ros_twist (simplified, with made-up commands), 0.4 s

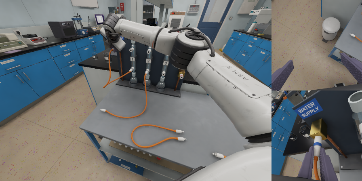R 811 -137 323, 82 -9 -56, -50 -59 -63, 15. L 414 301 363, 42 0 -91, 0 -100 0, 128. Base. Head -22 39. Camera 147 -31 501, 72 -29 -63, -37 -93 0

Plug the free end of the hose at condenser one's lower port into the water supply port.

right_twist: {linear: {x: -0.023, y: 0.017, z: 0.000}, angular: {x: 0.02, y: 0.04, z: 0.02}}
right_gripper: {position: 0.036}
left_twist: {linear: {x: 0.000, y: 0.000, z: 0.000}, angular: {x: 0.00, y: 0.00, z: 0.00}}
left_gripper: {position: 0.128}
cmd_vel: {linear: {x: 0.002, y: -0.001}, angular: {z: -0.001}}
head: {pan: 0.00, tilt: 0.00}
